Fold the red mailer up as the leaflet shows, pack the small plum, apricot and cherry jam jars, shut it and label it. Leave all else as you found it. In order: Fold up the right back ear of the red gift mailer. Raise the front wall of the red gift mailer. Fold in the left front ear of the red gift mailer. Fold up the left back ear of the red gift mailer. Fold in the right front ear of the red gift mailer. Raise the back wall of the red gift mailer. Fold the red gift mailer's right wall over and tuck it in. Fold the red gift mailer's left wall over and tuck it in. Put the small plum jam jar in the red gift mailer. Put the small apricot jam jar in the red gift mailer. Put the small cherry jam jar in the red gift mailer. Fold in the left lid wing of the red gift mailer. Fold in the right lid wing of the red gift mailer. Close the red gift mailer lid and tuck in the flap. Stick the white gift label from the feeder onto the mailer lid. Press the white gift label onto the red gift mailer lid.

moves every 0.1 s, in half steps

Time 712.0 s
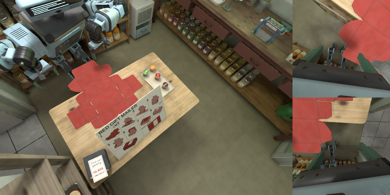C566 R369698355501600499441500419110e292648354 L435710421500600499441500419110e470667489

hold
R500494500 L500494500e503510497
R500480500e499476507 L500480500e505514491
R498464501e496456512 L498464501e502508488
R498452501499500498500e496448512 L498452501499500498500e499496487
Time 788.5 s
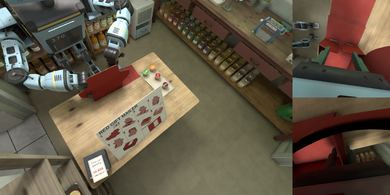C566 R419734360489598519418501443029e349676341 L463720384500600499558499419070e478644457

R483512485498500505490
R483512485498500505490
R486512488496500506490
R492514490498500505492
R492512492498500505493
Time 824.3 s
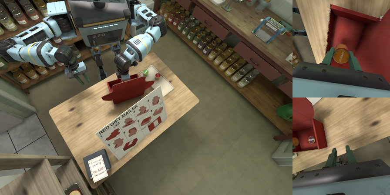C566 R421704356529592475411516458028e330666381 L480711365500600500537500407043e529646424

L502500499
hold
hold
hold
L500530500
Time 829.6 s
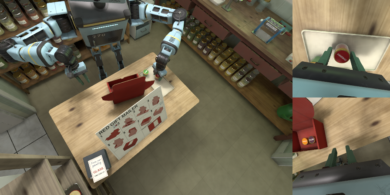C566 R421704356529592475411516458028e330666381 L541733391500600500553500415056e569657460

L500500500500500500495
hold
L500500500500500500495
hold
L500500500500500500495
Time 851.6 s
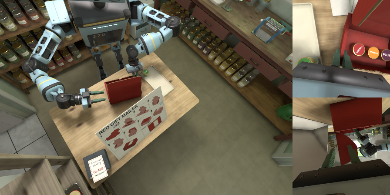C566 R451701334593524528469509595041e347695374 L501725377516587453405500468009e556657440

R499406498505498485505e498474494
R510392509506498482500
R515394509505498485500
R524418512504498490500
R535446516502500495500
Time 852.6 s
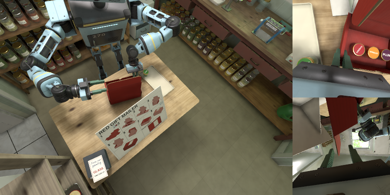C566 R457674337595511530469509595046e350687371 L501725377516587453405500468009e556657440

R530500500504498500500
R555500501508498503475
R551500503508498503500
R529500501505500502500
R511498500
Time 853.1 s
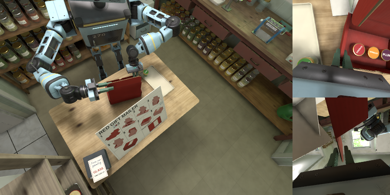C566 R467674337594510532468503595020e358687369 L501725377516587453405500468009e556657440

hold
hold
R500500500500500500488
hold
hold
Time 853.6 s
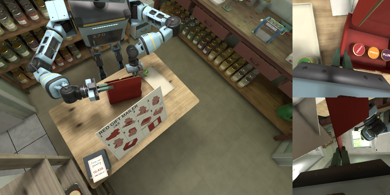C566 R468674337594510532468503595005e359687369 L501725377516587453405500468009e556657440

hold
R499502503
R498502505490500498500
R498500505480500493500
R497500508472500490500
R496502510469500487500
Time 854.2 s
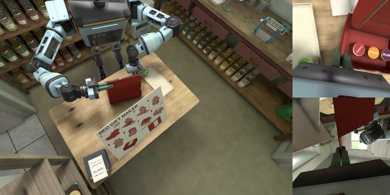C566 R467674339595510530468520593006e357688369 L501725377516587453405500468009e556657440

R496504510466500486500e485510506
R496506510464500487500
R496506510464500487500
R497508508465500489500
R496510506465500489500
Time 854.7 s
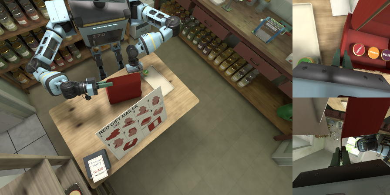C566 R466675342596509527472553580008e354692371 L501725377516587453405500468009e556657440

R497512508464500487500
R496514506464500487500
R496516506464500487500
R497518503464502487500
R497520503464502487500
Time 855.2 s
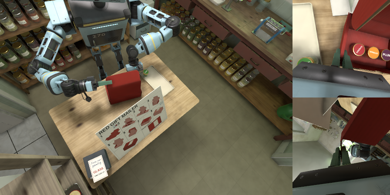C566 R465676345597506525481579558007e352697373 L501725377516587453405500468009e556657440

R498520501465500489500
R498518501465500489500e494516507
R499518503464502487500
R499518503465502489500
R498516501469500489500
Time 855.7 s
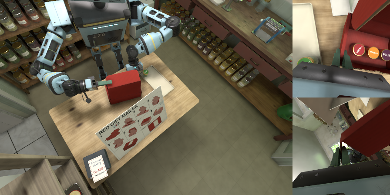C566 R465679346597503523490595529007e351702375 L501725377516587453405500468009e556657440

R500514500476500490500
R499512498487500495500
R499508498496500500500
hold
hold
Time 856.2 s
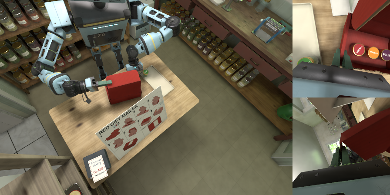C566 R465680346597502523493598520006e352705376 L501725377516587453405500468009e556657440

R494500492518500508504
R488494486537500515509
R478488483552500520500
R472486479559500523507
R467484473559502523500
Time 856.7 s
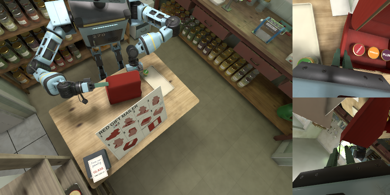C566 R459678342597507525480579557022e349699375 L501725377516587453405500468009e556657440

R470482469558502524500
R488482466550504527500e505450485
R506480463542506528503e519442479
R513478462538508528500
R518482466534508529503
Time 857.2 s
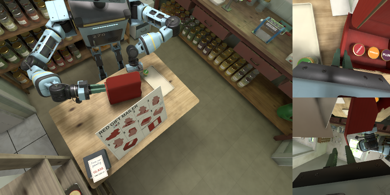C566 R458672332595519525470541586028e352686370 L501725377516587453405500468009e556657440

R539486484524510531500
R561490505513510531500
R569494521502508525500
R565498525497506519500
R537500517496504510500
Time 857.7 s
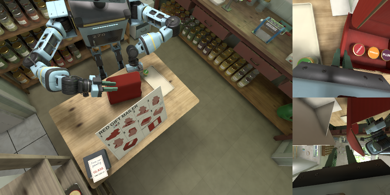C566 R474670335590538521468527591028e364674366 L501725377516587453405500468009e556657440

R510500504
hold
hold
R501502517501502513508
R501506534499506524518
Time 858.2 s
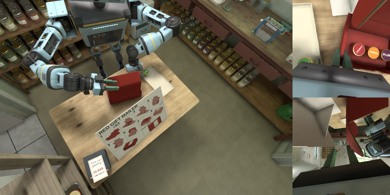C566 R474671336589542519468525591034e364671366 L501725377516587453405500468009e556657440

R500510537499506529500
R498518531499506529506
R496524528499506529500
R496530528499506529500
R495534524493504525500
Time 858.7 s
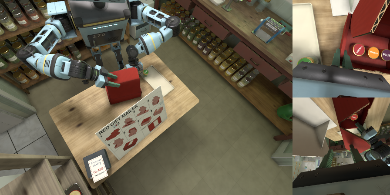C566 R473676346574566513468517593052e364661367 L501725377516587453405500468009e556657440

R493538520484504520494e495476504
R494542518487504516500e495478504
R495542513493502514496e496490502
R499536507e500504500 Le497492499
R500534500497500503495
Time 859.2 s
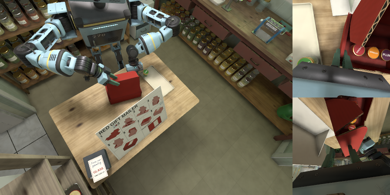C566 R472684350566575507468520593042e363658368 L501725377516587453405500468009e556657440

R500526496
R500530496
R502520495
R501510497
hold
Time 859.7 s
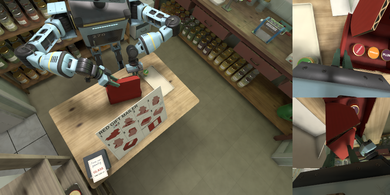C566 R472687350566575506468521592037e363659367 L501725377516587453405500468009e556656440

hold
L497500499500500500510
R501504497 L496494502500500500516
L494466516
L495438535500498500503
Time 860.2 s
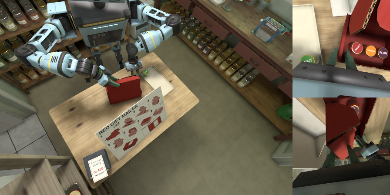C566 R472688350566575506468521592037e363659367 L500720380516586452405500468028e556655441

L516430550497498499500
L545440557497498499500
L566450559496496500500
L574460558494490502503e553492601
R499506503495500498500 L561470548494472511500
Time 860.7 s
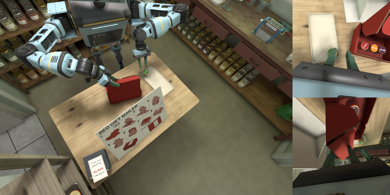C566 R472688350566575505468522592038e363659367 L514706395518584450408497462031e568649461

R498510510488500496500 L543476536494452522500
R494516518480500493500 L528482525494444526500
R490520524474500489500 L520486518494442526500
R488524529474500489500 L518488516494442526500e504498514
R487530531477500492500 L515486515494442526503e504494516
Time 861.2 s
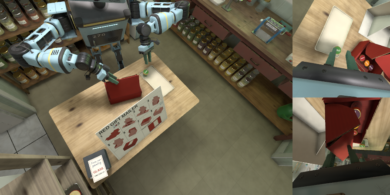C566 R470692356571569490471542586038e355659369 L521701401522587455443474422032e572650470

R489536531485498495500 L515486515494442526500e504496516
R490544528493498499505 L516488517494442526500e504500516
R492546523 L516488517494442528500e506502519
R493546520500500500500 L515488515494444528500e507502523
R494546518 L515486515494444526500
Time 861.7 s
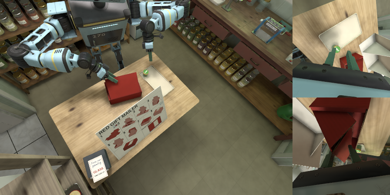C566 R468702363573567487471547583044e351663370 L525698406521590462500461408034e573649476

R495542513 L515486515494442526500
R496534510 L515486515494442526500
R496530510503500501508 L515488515494444526500
R496524510508500503500 L515486515494444526500
R495520513516500506513e504498498 L512488514494444526500e504500526
